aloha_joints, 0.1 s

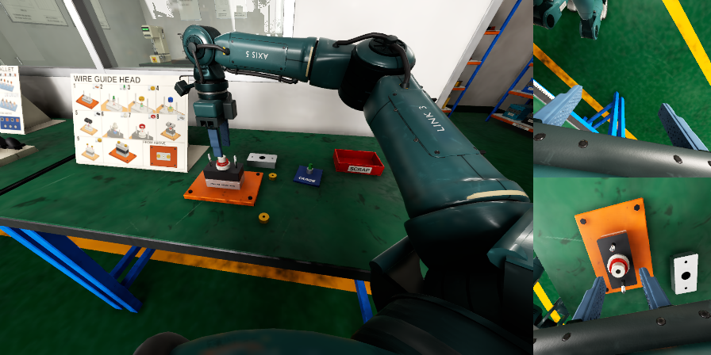R joints 117 25 -103 73 -67 95 -6, 528 -135 132, 0 0 -100, 80 -59 0, 49. L joints 25 133 1 111 138 -100 16, 264 388 240, 0 0 -100, 0 100 0, 110. Torso joints 243. Base. Head -28 37. Camera 106 -41 345, 71 -37 -60, -47 -88 0
[0.431, 2.326, 0.015, 1.935, 2.412, -1.750, 0.276, 1.00, 2.034, 0.428, -1.801, 1.280, -1.166, 1.665, -0.111, 0.44, 0.243, 0.000, 0.000, 0.000, -0.488, 0.646]

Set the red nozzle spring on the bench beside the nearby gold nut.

[0.431, 2.327, 0.017, 1.935, 2.413, -1.749, 0.277, 1.00, 2.034, 0.419, -1.795, 1.286, -1.160, 1.663, -0.096, 0.44, 0.243, 0.000, 0.000, 0.000, -0.488, 0.646]
